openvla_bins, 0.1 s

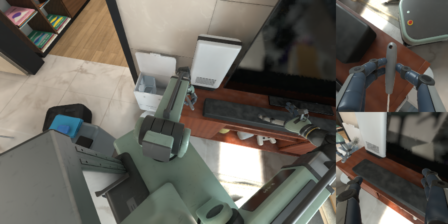R 535 -2 683, -19 -50 85, 94 -35 0, 126, tips 0 -75 146, 12 74 147, -12 74 147. L 146 -63 932, 24 63 74, -92 39 -3, 17, tips 0 15 144, 12 -18 146, -12 -20 145. Camera 1474, 1 -42 -91

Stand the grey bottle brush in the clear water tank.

128 128 128 128 128 128 255 128 128 128 128 128 128 128 128 128 126 124 127 128 129 121 5 128 128 128 128 128 128 128 128 128
